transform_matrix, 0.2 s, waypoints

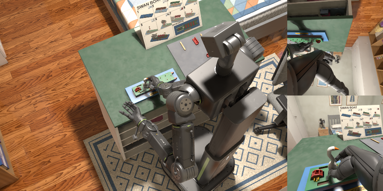R 445 113 73, 47 50 -73, 73 -68 0, 12, tips 13 22 104, 13 55 105, 6 38 52, -8 35 47, -18 35 43. L 342 346 222, 88 38 28, -45 52 72, 81, tips 13 10 103, 18 -89 104, 3 -90 105, -11 -90 102, -24 -88 86. Base. Camera -337 682 1866, 36 -26 -90, -62 -79 -3
right matrix: 0.497 0.731 0.467 0.445 0.534 -0.682 0.500 0.113 0.684 0.001 -0.729 0.073; gripper: 0.012; thumb: 0.013 0.022 0.104; index: 0.013 0.055 0.105; middle: 0.006 0.038 0.052; ring: -0.008 0.035 0.047; little: -0.018 0.035 0.043
left matrix: -0.130 -0.455 0.881 0.342 0.760 0.524 0.383 0.346 -0.636 0.720 0.278 0.222; gripper: 0.081; thumb: 0.013 0.010 0.103; index: 0.018 -0.089 0.104; middle: 0.003 -0.090 0.105; ring: -0.011 -0.090 0.102; little: -0.024 -0.088 0.086
base: 0.000 0.000 0.000

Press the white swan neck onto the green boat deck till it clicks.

right matrix: 0.497 0.731 0.468 0.445 0.534 -0.683 0.499 0.112 0.684 0.002 -0.729 0.075; gripper: 0.000; thumb: 0.012 0.032 0.102; index: 0.015 0.044 0.102; middle: 0.006 0.037 0.053; ring: -0.008 0.036 0.046
left matrix: -0.130 -0.455 0.881 0.342 0.761 0.524 0.383 0.346 -0.635 0.720 0.278 0.222; middle: 0.003 -0.089 0.105
